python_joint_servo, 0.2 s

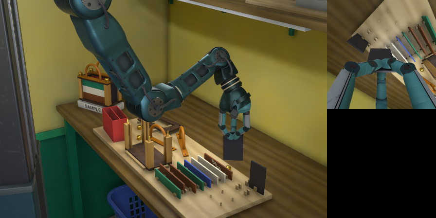R joints -26 23 90 -37 -98 -112, 507 144 215, 3 6 -100, -63 78 3, 1, tips 0 -7 149, 6 3 151, -11 6 151. Torso joints 825. Base. Camera 69 -985 813, 18 90 -39, 98 -19 -1
arm.servo_j([-0.459, 0.396, 1.575, -0.646, -1.707, -1.947])
arm.gripper.move(0.001)
arm.move_thumb(0.000, -0.007, 0.149)
arm.move_index(0.006, 0.003, 0.151)
arm.move_middle(-0.011, 0.006, 0.151)
torso.move(0.825)
base.move(0.000, 0.000, 0.000)

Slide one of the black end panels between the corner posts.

arm.servo_j([-0.542, 0.380, 1.745, -0.651, -1.823, -2.058])
arm.gripper.move(0.022)
arm.move_thumb(0.000, 0.012, 0.137)
arm.move_index(-0.022, -0.012, 0.127)
arm.move_middle(0.018, -0.010, 0.129)
